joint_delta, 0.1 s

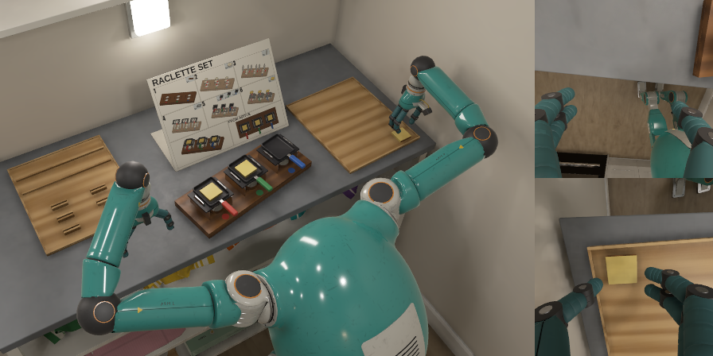R joints 118 131 -88 94 106 -94 -94, 327 -620 66, 1 2 -100, 12 99 2, 50, tips 0 -34 146, 12 33 147, -12 33 147. L joints 123 99 -58 117 -59 110 -41, 391 311 167, -2 -1 -100, -8 -100 1, 115, tips 0 67 145, 12 -66 146, -12 -65 146. Torso joints 346. Base. Camera -436 662 1431, 48 -43 -76, -63 -77 4

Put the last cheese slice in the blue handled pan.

R498500493502500510500502t500498500i500502500m500502500 L500500500500500500500501t500500500i500500500m500500500 B500500500
